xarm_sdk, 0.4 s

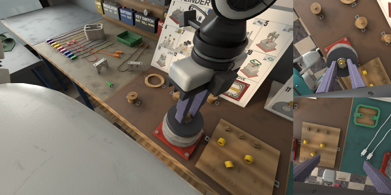R 362 -203 992, 0 0 -100, 0 -100 0, 128. L 338 79 965, 0 0 -100, 92 -39 0, 31. Base. Camera 130 47 1254, 50 39 -77, 61 -79 0
right.set_servo_cartesian([361.9, -202.5, 992.3, -180.0, 0.0, 0.0])
right.set_gripper_position(850)
left.set_servo_cartesian([337.6, 78.8, 964.8, -180.0, -0.1, 67.3])
left.set_gripper_position(207)
base.move(0.0, 0.0, 0.0)

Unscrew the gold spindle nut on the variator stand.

right.set_servo_cartesian([362.1, -202.3, 992.2, -180.0, 0.0, 0.0])
left.set_servo_cartesian([337.9, 79.4, 964.8, -180.1, -0.1, 15.5])
